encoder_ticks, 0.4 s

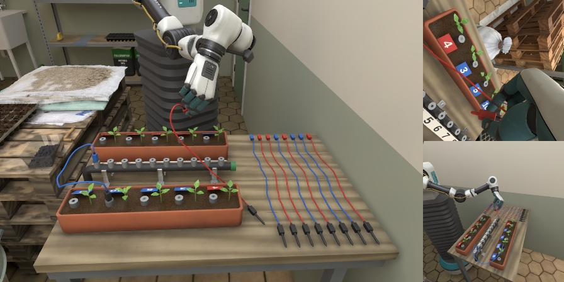R joints 53 -3 57 -35 -100 7, 577 -311 261, -48 -33 -81, 83 -46 -30, 1, tips 15 35 124, 17 57 125, 7 45 62, -10 43 55, -22 42 50. Torso joints 439. Base. Camera 1155 -651 586, -69 49 -53, 58 82 1
2647,2018,2698,1645,905,2124,1,15,35,124,17,57,125,7,45,62,-10,43,55,-22,42,50,439,0,0,2048

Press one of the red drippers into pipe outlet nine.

2587,2082,2660,1537,876,2189,0,18,48,119,19,44,120,7,45,62,-10,43,55,-22,43,50,439,0,0,2048
